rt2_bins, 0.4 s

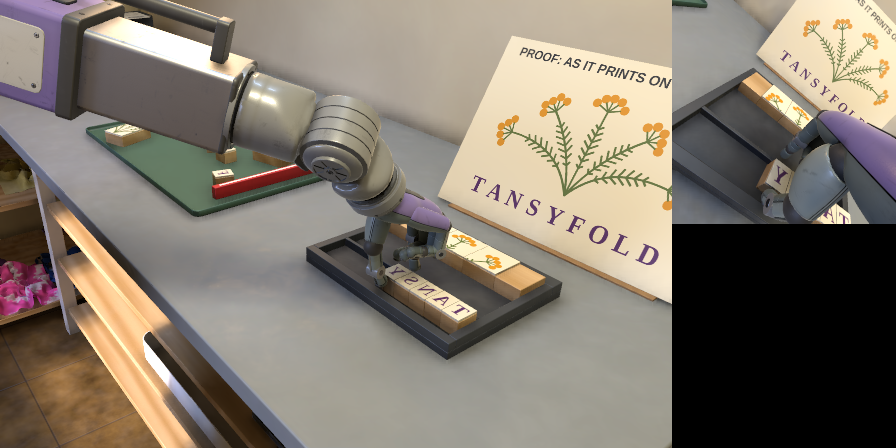R 575 -389 35, 2 3 -100, 100 3 2, 23, tips 15 18 122, 15 76 123, 6 36 87, -9 31 78, -18 32 70. Base. Camera 99 -868 443, 55 70 -46, 79 -61 2

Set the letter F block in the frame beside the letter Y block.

0 128 129 137 128 128 125 194 128 128 128 128 128 128 128 128 128 128 128 128 128 128 128 128 128 128
